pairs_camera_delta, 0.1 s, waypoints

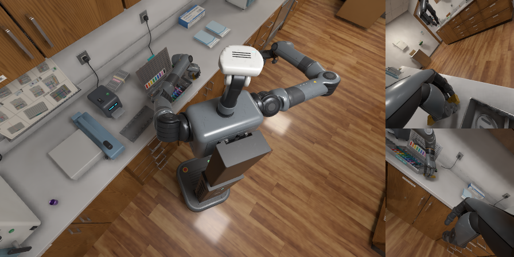R 431 -424 1286, -4 45 89, -77 -58 25, 5, tips 17 31 124, 25 61 125, 6 44 75, -13 41 66. L 10 -378 1397, -2 37 93, -95 28 -13, 14, tips 17 -31 123, 25 -61 124, 6 -62 124, -13 -41 58. Base. Camera 1121, 4 -44 -90

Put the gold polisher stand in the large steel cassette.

R: position x=-1 y=-1 z=+0 rotation rx=+0.3 ry=+0.0 rz=+0.2 grip=+1 thumb thumb_x=-1 thumb_y=+0 thumb_z=+0 index index_x=+0 index_y=+0 index_z=+0 middle middle_x=+0 middle_y=+0 middle_z=-1 ring ring_x=+0 ring_y=+0 ring_z=-1 | L: position x=-39 y=-9 z=-33 rotation rx=-5.4 ry=-3.2 rz=-14.6 grip=-14 thumb thumb_x=+3 thumb_y=-24 thumb_z=-10 index index_x=-1 index_y=+13 index_z=-5 middle middle_x=+0 middle_y=+11 middle_z=-5 ring ring_x=+0 ring_y=+0 ring_z=+0 | base forward=+0 left=+0 turn_left=+0.0
